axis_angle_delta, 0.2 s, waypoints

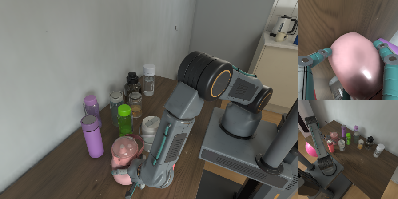R 420 355 805, 57 -29 -77, 69 -33 64, 113, tips 0 -50 148, 65 31 149, -65 30 149. Camera 168 716 1477, 36 -74 -57, -89 -45 2

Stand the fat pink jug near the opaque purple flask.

position: 0.0 0.0 -0.1; rotation: -0.99 0.14 -0.02 0.1; gripper: 9.8; thumb: -0.1 0.0 0.0; index: -0.9 -0.1 0.2; middle: 0.9 -0.2 0.2
